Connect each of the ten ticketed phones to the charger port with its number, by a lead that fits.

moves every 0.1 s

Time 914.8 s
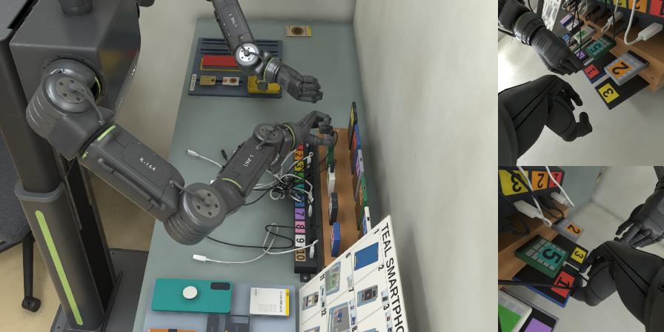C544 R555737519597526495505500600002t515528591i516549591m506536562r492533556l482533550e477709433 L549727551598514513487500599006t514474590i515447592m505463562r491466555l482468550e471684626

hold
Rt499503500i500495500
Rt500503500i501495500
Rt500502498i500497498
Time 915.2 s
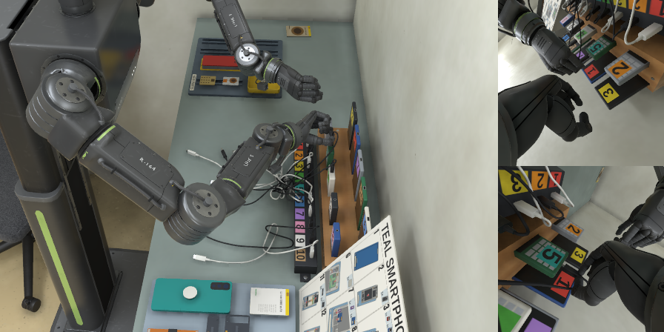C544 R555737519597526495505500600000t514530591i516545593m506536562r492533556l482533550e477709433 L549727551598514513487500599006t514474590i515447592m505463562r491466555l482468550e471684626

Rt501509495i502491494m500500498r500500498l500500498
Rt502514492i503487491m500500497
Rr500500497l501500498
Rt501511495i502490494m500500497l501501498
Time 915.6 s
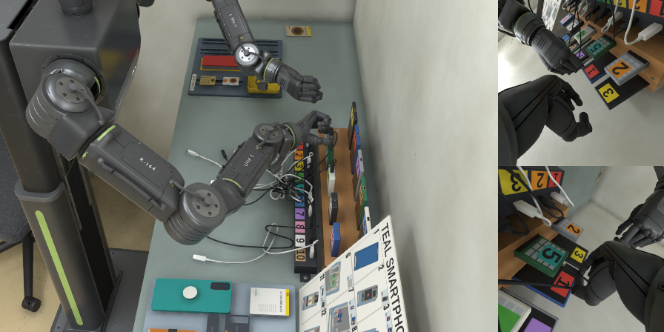C544 R555737519597526495505500600000t515531590i516544591m506537559r492533553l482533548e477709433 L548727550598514513487500599006t514474590i515447592m505463562r491466555l482468550e471684626

R499501499t502513493i503488492r500500498
R499503499t502515491i503486490m500500497r500500498l500500498
R499504499t503517489i504484488r500500498l500500498
R499506498t503519487i504482486m500500497r500500498
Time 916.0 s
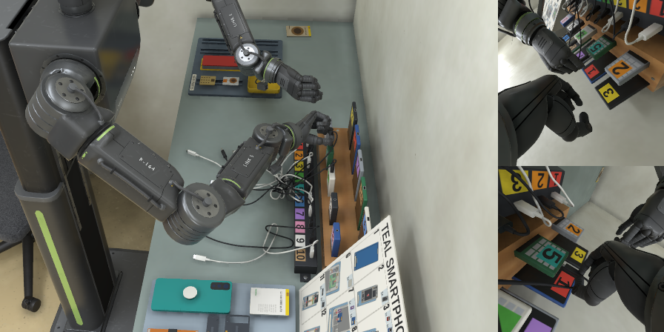C544 R555737519597525495505500600000t514532590i516544591m506537556r492533551l482533546e477709434 L548726551598514513487500599006t514474590i515447592m505463562r491466555l482468550e471683626

R499507498t504521485i505481484r500500498l500500498
R499509497t504522485i505480484m500500498r500500498
R499510497m500501498l500501498
R500511496r499501499
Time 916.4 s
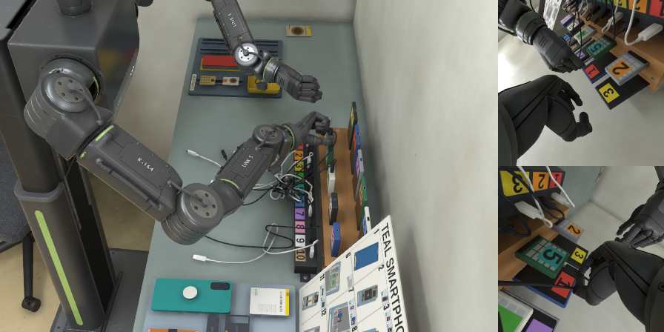C544 R554737519597525496504500600000t513533590i516544591m506537553r492533549l482534544e476710434 L548726551598514513487500599006t514474590i515447592m505463562r491466555l482468550e471684626

R500511496
hold
hold
Ri505479483r500501499l500501500
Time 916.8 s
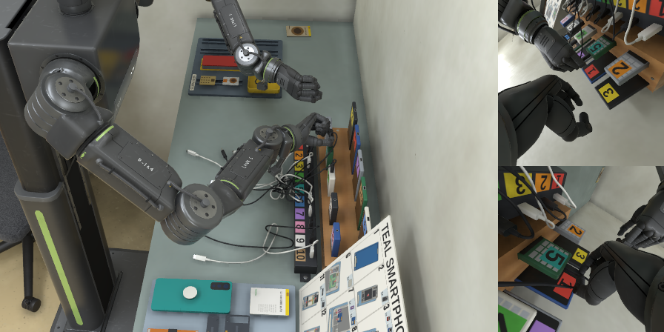C544 R555738519597525496505500600000t513533590i516545591m506538553r491534548l482535543e476710434 L548726551598514513487500599006t514474590i515447592m505463562r491466555l482468550e471684626

R499507496
hold
R499506496
R499503497499500500500
R499500498
R499498499
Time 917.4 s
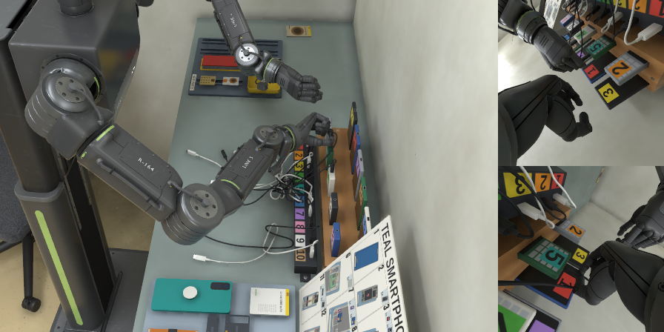C544 R555738519597526496505500600000t514533590i516544591m506538553r491535547l482535543e476710434 L548727551598514513487500599006t514474590i515447592m505463562r491466555l482468550e471684626

R499497499
hold
hold
R498499500
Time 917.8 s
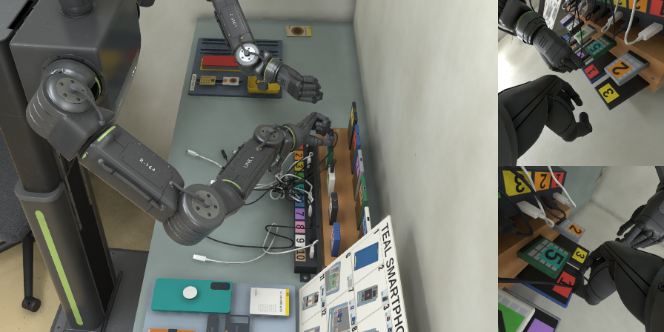C544 R555738519597525495505501600000t514533590i516544591m506538553r491535547l482535543e476710434 L549727550598514513487500599006t514474590i515447592m505463562r491466555l482468550e471684626

R498500500t503519486i504482485r500501500
Rt502509494i502492494m500499504r500500501l500500501
R499500499t500496499i499505499m499501506r500499504l500499503
R499500499t500492501i499510500m499499508r500499507l501498504
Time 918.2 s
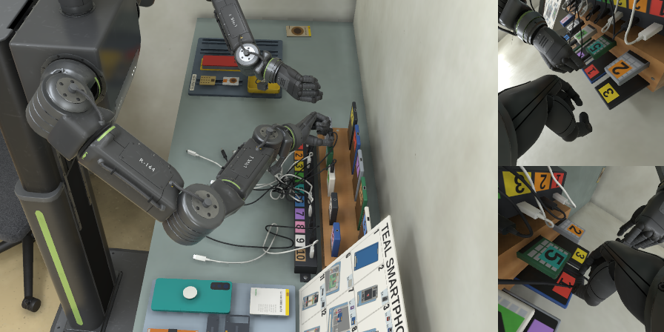C544 R555738519597525495505501600000t514532590i516545591m506537556r492535549l482535544e476710434 L548727550598514513487500599006t514474590i515447592m505463562r491466555l482468550e471683626

Rt500491501i498511500r500499506l500499503
Ri499508501l500499502
Rt500498500i499502500m500500502r500500502
Ri500499500l500500501
R496498499l500500501
